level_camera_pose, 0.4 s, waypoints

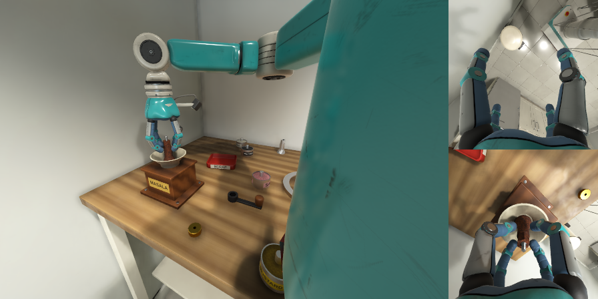R -157 147 386, 0 100 0, -49 0 -87, 34, tips 0 -24 123, 24 0 123, 0 24 123, -24 0 123. L -461 -38 -380, 0 100 0, 51 0 86, 126, tips 0 73 123, 73 0 123, 0 -73 123, -73 0 123. Base. Head -59 22. Camera 1153, 0 38 92, 100 0 0
R461537347500600500451500413034t500500500i500500500m500500500r500500500 L385491155500600500551500586126t500500500i500500500m500500500r500500500 B500500500 E500500

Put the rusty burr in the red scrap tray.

R461538346500600500451500413033t500502500i498500500m500498500r502500500 E501500
